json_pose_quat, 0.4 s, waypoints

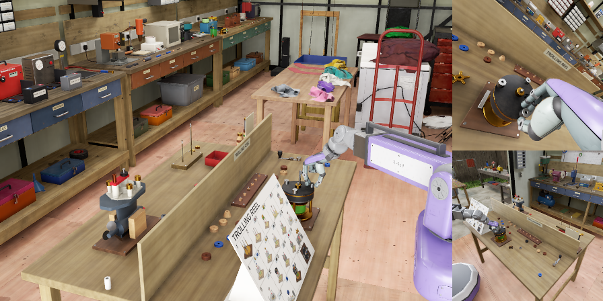R 507 -419 145, -2 0 -100, 96 -29 -1, 19, tips 15 30 122, 24 64 123, 6 65 123, -8 31 75, -18 32 66. Base. Camera 216 1226 907, 33 -87 -36, -93 -36 0
{"arm": {"position": [0.507, -0.419, 0.145], "rotation": [0.003, -0.804, -0.595, 0.008], "gripper": 0.019, "thumb": [0.015, 0.030, 0.122], "index": [0.024, 0.064, 0.123], "middle": [0.006, 0.065, 0.123], "ring": [-0.008, 0.031, 0.075], "little": [-0.018, 0.032, 0.066]}, "base": [0.000, 0.000, 0.000]}

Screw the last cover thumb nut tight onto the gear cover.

{"arm": {"position": [0.508, -0.421, 0.146], "rotation": [0.000, -0.575, -0.818, 0.001], "gripper": 0.011, "thumb": [0.015, 0.036, 0.122], "middle": [0.007, 0.063, 0.123], "ring": [-0.009, 0.031, 0.078], "little": [-0.018, 0.033, 0.071]}}
